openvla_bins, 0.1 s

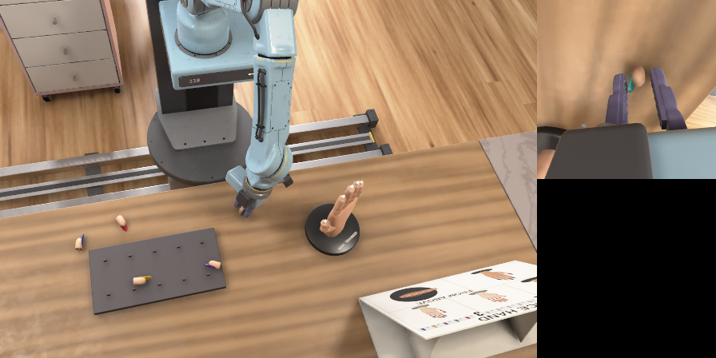R -53 78 1224, -28 63 72, -68 -66 31, 24. Base. Camera 1129, 10 -49 -87

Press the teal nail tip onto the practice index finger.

128 128 130 128 128 128 86 128 128 128
